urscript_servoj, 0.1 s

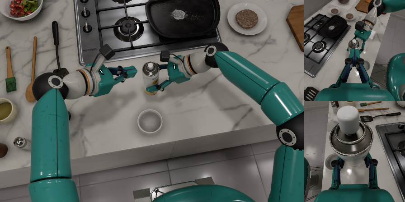R joints -17 39 78 38 53 -88, 567 82 160, 8 79 -60, 99 -11 0, 51. L joints 1 13 81 33 67 102, 537 144 301, 34 -74 -57, -91 -42 0, 0. Torso joints 503. Camera 200 142 954, 35 -6 -94, -17 -98 0
servoj([-0.3007, 0.6885, 1.3604, 0.6573, 0.9302, -1.5392]) # right
rq_move(119) # right
servoj([0.0121, 0.2254, 1.4109, 0.5827, 1.1716, 1.7828]) # left
rq_move(255) # left
set_torso([0.503])

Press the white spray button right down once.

servoj([-0.3005, 0.6874, 1.3612, 0.6579, 0.9303, -1.5393]) # right
rq_move(145) # right
servoj([0.0115, 0.2235, 1.4091, 0.5816, 1.1744, 1.7857]) # left
rq_move(254) # left
